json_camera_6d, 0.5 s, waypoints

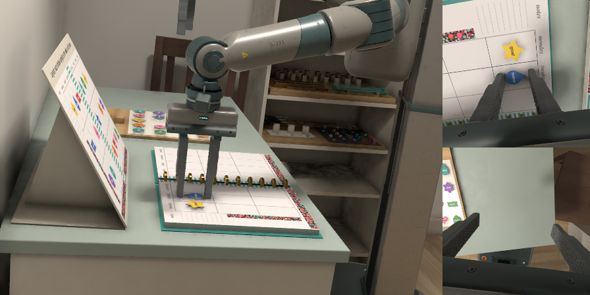R -110 -364 2055, -11 95 28, 12 -27 96, 128. L -52 83 1295, -11 95 28, -98 -7 -16, 43. Base. Camera 478, 11 -95 -28
{"right": {"position": [-0.110, -0.364, 2.055], "rotation": [-0.987, -0.139, 0.081, 0.117, -0.272, 0.955], "gripper": 0.128}, "left": {"position": [-0.052, 0.083, 1.295], "rotation": [0.137, 0.298, -0.945, -0.984, -0.065, -0.164], "gripper": 0.043}, "base": [0.000, 0.000, 0.000]}

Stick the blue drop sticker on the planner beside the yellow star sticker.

{"right": {"position": [-0.110, -0.364, 2.055], "rotation": [-0.987, -0.140, 0.081, 0.117, -0.271, 0.956], "gripper": 0.128}, "left": {"position": [-0.051, 0.074, 1.292], "rotation": [0.138, 0.297, -0.945, -0.984, -0.066, -0.164], "gripper": 0.043}, "base": [0.000, 0.000, 0.000]}
